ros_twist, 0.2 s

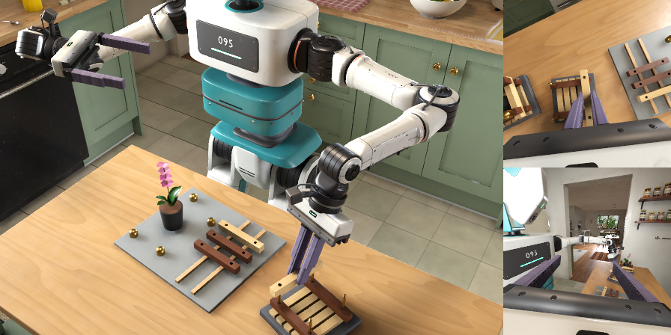R 412 -54 383, -37 93 -7, 93 35 -13, 128. L 489 458 99, 33 -9 -94, -26 -97 0, 17. Base. Camera 1130 837 952, -62 -48 -61, -61 80 -1

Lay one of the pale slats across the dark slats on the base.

right_twist: {linear: {x: 0.000, y: 0.000, z: 0.000}, angular: {x: 0.00, y: 0.00, z: 0.00}}
right_gripper: {position: 0.128}
left_twist: {linear: {x: -0.001, y: -0.001, z: -0.027}, angular: {x: 0.00, y: 0.00, z: 0.00}}
left_gripper: {position: 0.000}
cmd_vel: {linear: {x: 0.000, y: 0.000}, angular: {z: 0.00}}
